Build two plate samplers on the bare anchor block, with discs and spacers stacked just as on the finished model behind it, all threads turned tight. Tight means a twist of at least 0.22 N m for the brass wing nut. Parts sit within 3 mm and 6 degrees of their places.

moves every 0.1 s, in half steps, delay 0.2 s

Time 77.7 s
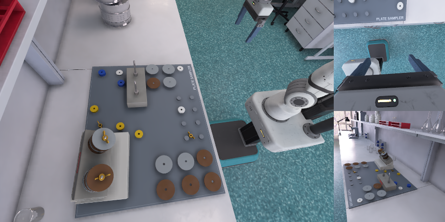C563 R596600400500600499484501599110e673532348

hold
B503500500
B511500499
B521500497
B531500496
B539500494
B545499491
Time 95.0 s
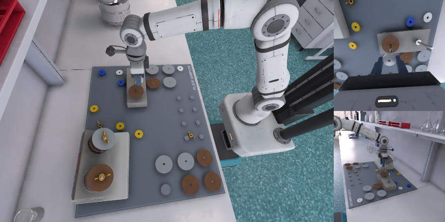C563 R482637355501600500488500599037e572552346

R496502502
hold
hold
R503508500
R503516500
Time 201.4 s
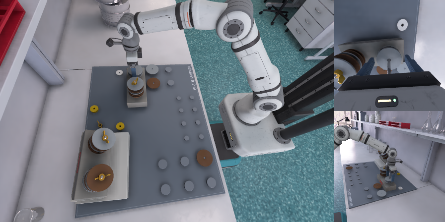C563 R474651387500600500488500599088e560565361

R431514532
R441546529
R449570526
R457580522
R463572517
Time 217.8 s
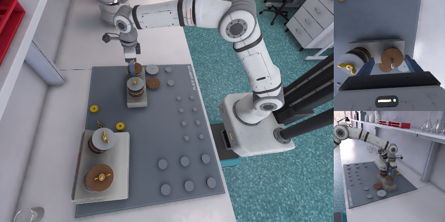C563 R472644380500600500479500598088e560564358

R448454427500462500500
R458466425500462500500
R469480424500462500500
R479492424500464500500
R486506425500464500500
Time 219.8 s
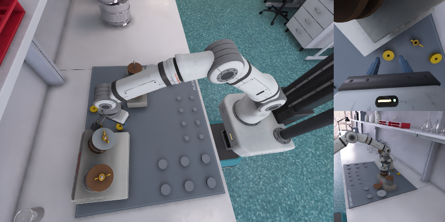C563 R464669314500600500408500540054e550575328

R500502500
R500516500
R503534500
R504542498
R501536498
R501522498
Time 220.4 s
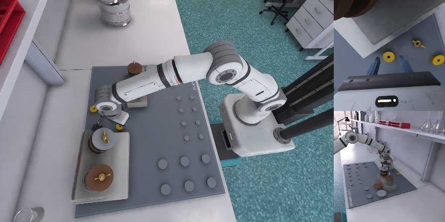C563 R464673314500600500408500540054e549577327

hold
hold
R502498501500500500472
hold
hold
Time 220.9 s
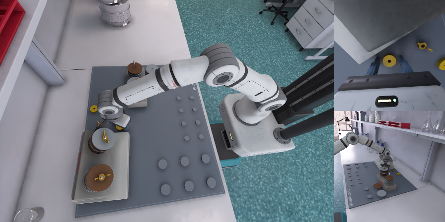C563 R464677314500600500408500540054e548578327

hold
hold
hold
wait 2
R500480503
R502458510500502500500
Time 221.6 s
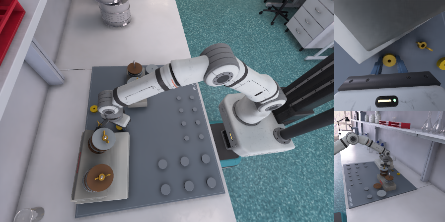C563 R464677314500600500408500540037e548578327

R506434531500514500500
R511424553500526500500
R513418570500534500500
R516418577500536500500
R514420578500536500500
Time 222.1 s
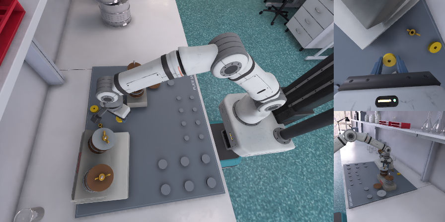C563 R466661324500600500415500553037e553570332

R516420579501536498500
R516420579501538498500
R516422579501538498500
R515428584500538500500
R516438585500538500500
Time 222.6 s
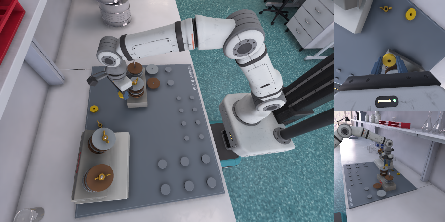C563 R469641344500600500438500578037e561561342

R516458585500538500500
R515478581500538500500
R516496579501538498500
R516508582501536498500
R517518588500532500500
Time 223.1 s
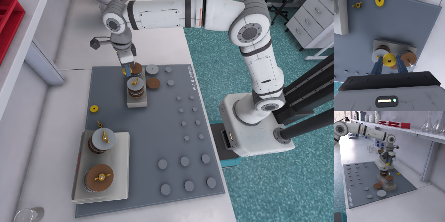C563 R474632368500600500471500596037e565558351

R516526589502526501500
R514524572502518501500
R508516547500510500500
R504508524500504500500
hold
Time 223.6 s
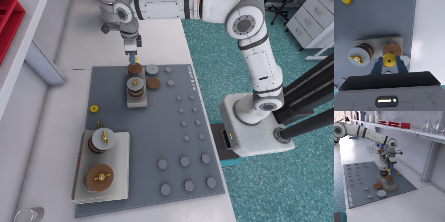C563 R477637385500600500488500599037e565560359

hold
hold
hold
R501508498
R501516498
R500520500
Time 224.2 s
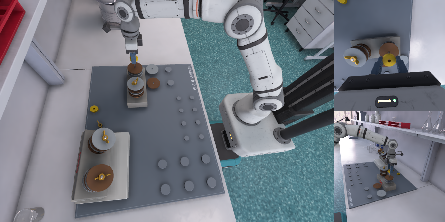C563 R477637386500600500488500599037e565560360

R500524500
R500538500
R500550500
R500546500
R500532500500500500513
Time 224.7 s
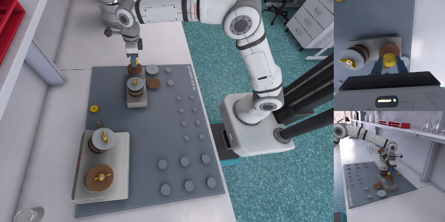C563 R477645386500600500488500599037e563562360

R500516500
hold
hold
hold
hold
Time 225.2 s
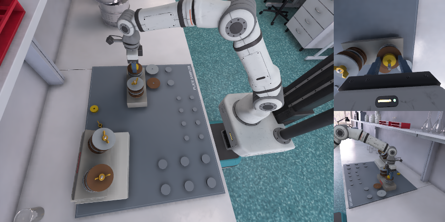C563 R477651386500600500488500599050e562563360

hold
R505484504
R512470510
R532470528
R550484543500500500539
R558502552
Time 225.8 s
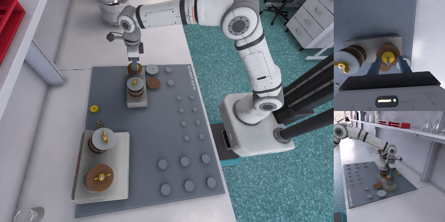C563 R480647388500600500488500599050e565560361

R557518551
R551546546
R543570539
R537584534
R533580532
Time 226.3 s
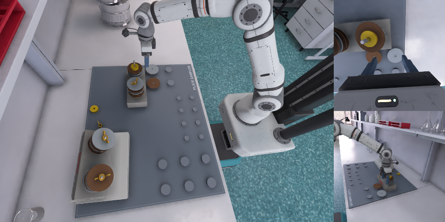C563 R493654400500600500488500599080e571557366

R528560525
R520542516
R509520508
hold
hold
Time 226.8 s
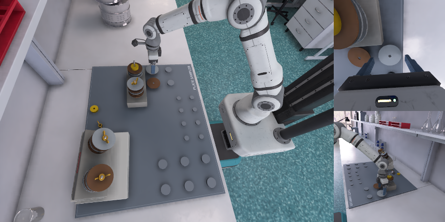C563 R499669406500600500488500599089e570559371

hold
R500514500
R498528499
R498534499
R497528500
R500516500
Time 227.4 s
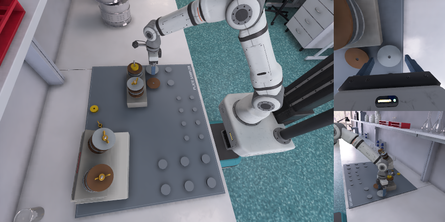C563 R499673406500600500488500599089e568561371

hold
hold
R500498500500500500475
hold
hold
hold
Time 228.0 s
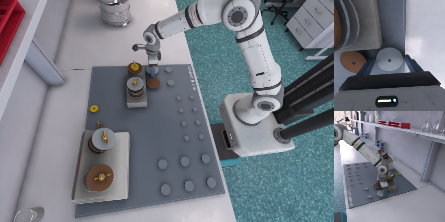C563 R499675406500600500488500599089e567562372

hold
hold
hold
hold
R500482500
R497462497
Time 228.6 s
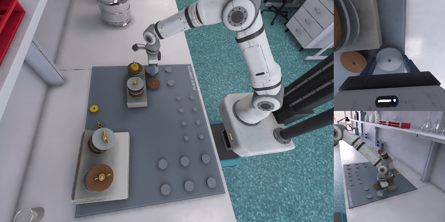C563 R499675406500600500488500599075e567562372

R490436490
R481420482
R472410475
R468408469
R467408468
